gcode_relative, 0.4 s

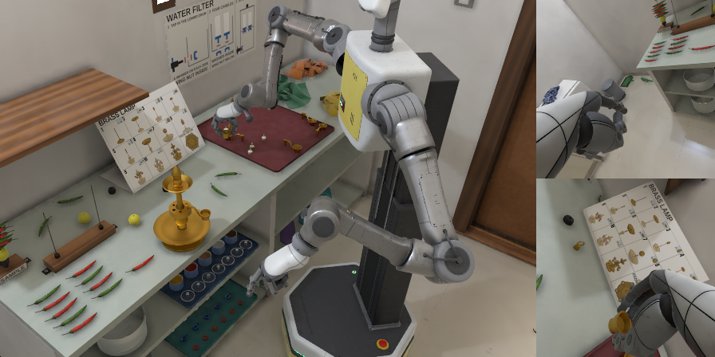R 473 -433 128, -5 -30 -95, 98 -21 1, 28, tips 15 28 134, 26 71 135, 7 73 136, -11 47 60. L 427 496 232, -5 3 -100, -98 -18 4, 0, tips 27 -85 102, 31 -119 131, 6 -43 70, -11 -41 64. Base. Camera 601 1301 1189, -14 -79 -60, -99 16 2

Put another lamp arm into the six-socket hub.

T1 G91 G1 X5.1 Y108.1 Z15.9 A-0.8 B0.1 C3.7 S12.8
T1 M100 (thumb) 0.9 8.2 -2.9
T1 M100 (index) -0.6 -4.0 -1.1
T1 M100 (middle) -0.7 -3.8 -1.6
